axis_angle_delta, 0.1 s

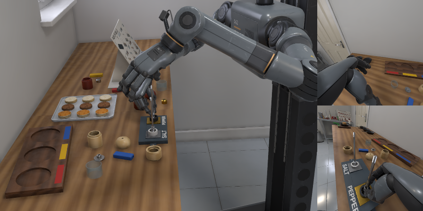R 480 -110 905, -28 30 -91, 88 47 -11, 1, tips 17 33 124, 24 56 125, 6 44 67, -13 41 60. L 600 338 1205, 15 -43 -89, -91 -41 5, 96, tips 17 13 122, 29 -106 123, 6 -97 125, -17 -101 122. Base. Camera 801 1386 1610, -21 -89 -41, -97 25 -6

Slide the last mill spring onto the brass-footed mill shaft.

right position: 0.0 0.0 0.0; gripper: 0.0; thumb: 0.2 0.5 -0.1; index: 0.0 -0.6 -0.2; middle: 0.0 0.0 0.0; ring: 0.0 0.0 0.0
left position: 0.0 0.0 0.0; gripper: 7.2; thumb: 0.0 0.0 0.0; index: 0.0 0.1 0.0; middle: 0.0 5.1 -4.1; ring: 0.5 6.0 -3.8
base: 0.0 0.0 0.0
